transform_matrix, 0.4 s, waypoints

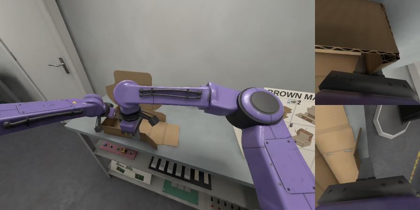R 416 55 82, 0 0 -100, -95 31 0, 0. L 615 198 32, 57 -11 -81, 31 94 10, 16. Base. Camera 136 -8 455, 80 -8 -60, -10 -100 0
right matrix: -0.313 -0.950 0.003 0.416 -0.950 0.313 -0.003 0.055 0.002 -0.004 -1.000 0.082; gripper: 0.000
left matrix: -0.756 0.313 0.574 0.615 0.310 0.945 -0.108 0.198 -0.576 0.096 -0.812 0.032; gripper: 0.016
base: 0.000 0.000 0.000

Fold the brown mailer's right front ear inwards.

right matrix: -0.321 -0.947 0.003 0.433 -0.947 0.321 -0.003 0.050 0.002 -0.004 -1.000 0.063
left matrix: -0.760 0.305 0.573 0.617 0.318 0.945 -0.081 0.200 -0.566 0.121 -0.815 0.021; gripper: 0.014
